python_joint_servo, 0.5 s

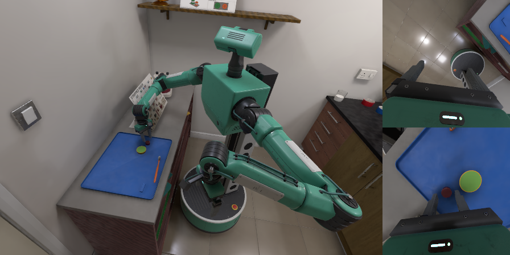R joints 52 47 -70 110 -107 86 118, 494 -192 59, -9 15 -98, 86 51 0, 43. L joints 10 87 7 127 98 -105 38, 391 449 313, 0 0 -100, 0 -100 0, 110. Torso joints 659. Base. Camera 597 732 900, -32 -71 -63, -93 36 7
right.servo_j([0.914, 0.820, -1.214, 1.925, -1.870, 1.502, 2.051])
right.gripper.move(0.043)
left.servo_j([0.177, 1.512, 0.117, 2.209, 1.702, -1.841, 0.658])
left.gripper.move(0.110)
torso.move(0.659)
base.move(0.000, 0.000, 0.000)

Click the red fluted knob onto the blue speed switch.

right.servo_j([0.903, 0.823, -1.217, 1.919, -1.882, 1.488, 2.046])
